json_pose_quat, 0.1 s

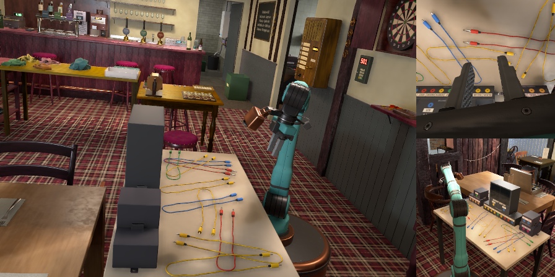R 399 425 327, 17 -11 -98, 3 99 -10, 31. Camera 1056 1527 767, -32 -89 -32, -95 30 12
{"arm": {"position": [0.399, 0.425, 0.327], "rotation": [0.088, 0.010, 0.995, -0.052], "gripper": 0.031}}

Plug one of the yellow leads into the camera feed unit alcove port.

{"arm": {"position": [0.445, 0.369, 0.322], "rotation": [0.185, 0.009, 0.976, -0.116]}}
